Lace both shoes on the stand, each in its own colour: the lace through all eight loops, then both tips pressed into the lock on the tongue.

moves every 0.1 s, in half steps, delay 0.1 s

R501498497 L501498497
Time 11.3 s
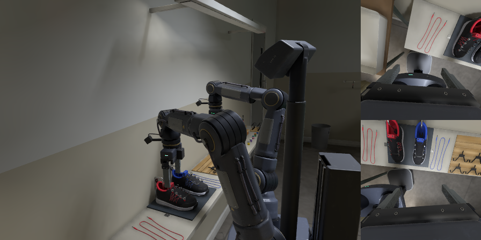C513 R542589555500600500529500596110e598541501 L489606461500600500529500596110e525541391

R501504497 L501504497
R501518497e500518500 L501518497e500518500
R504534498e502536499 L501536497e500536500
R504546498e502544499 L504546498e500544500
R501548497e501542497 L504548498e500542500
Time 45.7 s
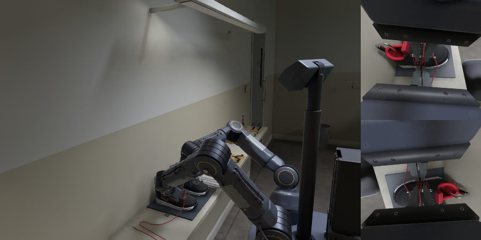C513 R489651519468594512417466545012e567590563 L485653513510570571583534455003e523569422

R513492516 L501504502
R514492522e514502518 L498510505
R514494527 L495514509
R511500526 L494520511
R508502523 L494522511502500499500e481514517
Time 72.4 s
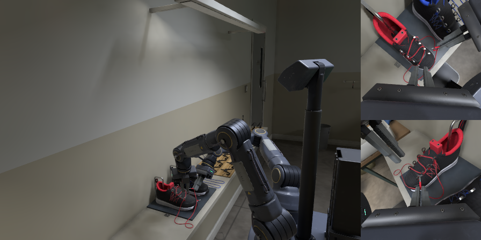C513 R511660538448570451446517582004e613612598 L500649518500596529599497512012e542559444

R497506503519478518500 L507506506492528521500
R497506503519476518500 L508508508492528521500
R494506502519476518500 L508508509492528521500
R494506502519476518500 L508508509492526521500
R496506500521476517500e493526505 L509508511492526521500e520498522
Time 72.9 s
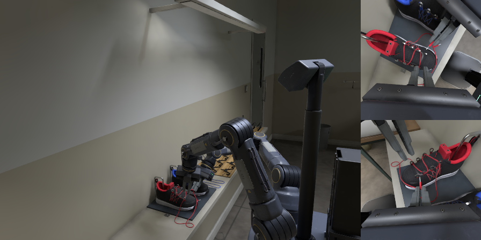C513 R510662540447570452428492569004e612618600 L501651521487597523597516484012e545559448

R496506500519476518500 L510508513492528521500
R496504500519476518500 L510510513492528521500
R496506500519478518500 L510510513492526521500
R495504498514484513500 L509508511494520516500
R497502497508490508500 L505504507498512510500
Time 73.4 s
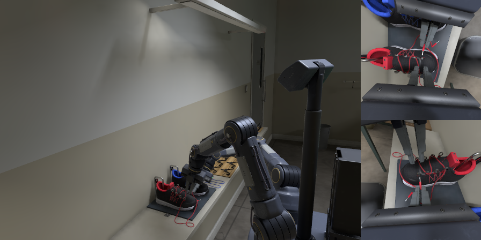C513 R508664540446569452418469548004e611624601 L504654525474594520585532459012e550558453

L501502502498506505500
R501498497
L501498497
hold
hold
R498500494501500502500 L498504496
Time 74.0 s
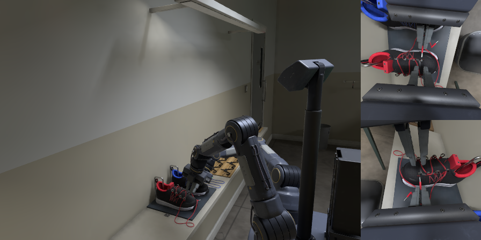C513 R508664540446569452417466545004e611625601 L504655526472594520582534455012e552558455

R496502491499498503500 L497510497
R496500486 L495514498
R495496485 L496516500502500499500
R495492483 L498514501
R494492481 L499512503
